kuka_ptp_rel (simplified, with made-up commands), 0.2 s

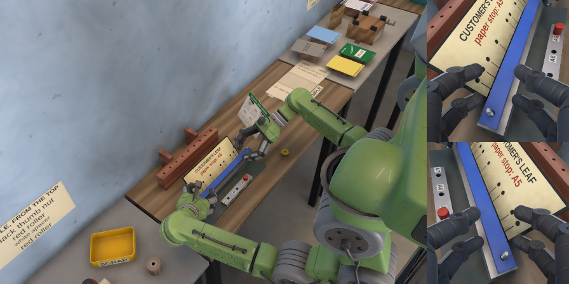R joints 15 -25 67 48 85 -98 25, 532 -104 69, 35 75 -56, 93 -32 16, 34, tips 18 -25 147, 18 25 147, -18 25 146, -18 -25 146. L joints 17 -22 58 58 86 -101 28, 530 117 69, 37 -74 -56, -93 -33 -16, 32, tips 18 24 147, 18 -24 147, -18 -25 146, -18 25 146. Torso joints 763. Base. Camera 20 602 1078, 46 -50 -74, -77 -64 -5

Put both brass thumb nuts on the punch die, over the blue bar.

R: PTP_REL {A1 -0.04, A2 0.32, A3 -0.22, A4 -0.22, A5 -0.04, A6 0.13, A7 -0.13}
R: GRIP(33.1)
R: SET_index({index_x 0.0, index_y -1.2, index_z 0.1})
L: PTP_REL {A1 -0.15, A2 0.16, A3 -0.15, A4 -0.10, A5 -0.12, A6 0.24, A7 -0.10}
L: GRIP(32.4)
